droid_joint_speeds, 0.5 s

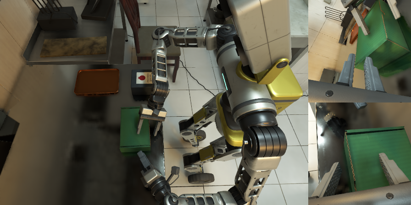R joints 72 26 -92 114 -130 49 0, 397 78 63, 29 61 -74, 93 -1 36, 70. L joints -5 28 11 111 -81 68 -140, 419 192 98, 46 -87 -19, -31 5 -95, 18. Torso joints 421. Base. Camera 390 385 846, -3 -51 -86, -100 4 2

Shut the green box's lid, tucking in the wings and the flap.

[0.05, 0.03, 0.05, 0.05, 0.08, 0.04, 0.01, 0.37, 0.00, 0.00, 0.00, 0.00, 0.00, 0.00, 0.00, 0.84, 0.000, 0.000, 0.000, 0.000]
